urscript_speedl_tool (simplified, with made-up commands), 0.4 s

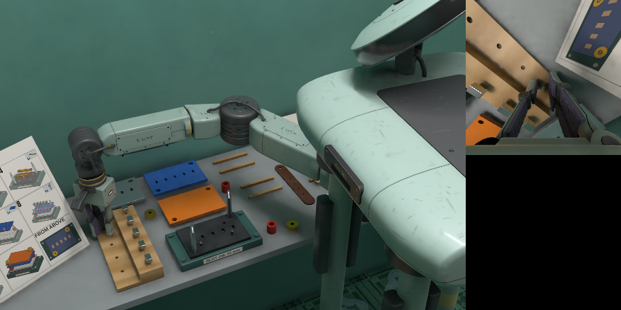R -367 961 1105, 0 100 0, -93 0 36, 20. Base. Camera 1774, -3 57 82, 100 5 0

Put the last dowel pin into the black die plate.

speedl(in_tool([-0.001, -0.002, 0.002, 0.00, 0.00, 0.00]), a=5)
rq_move(255)
set_base([0.000, 0.000, 0.000])
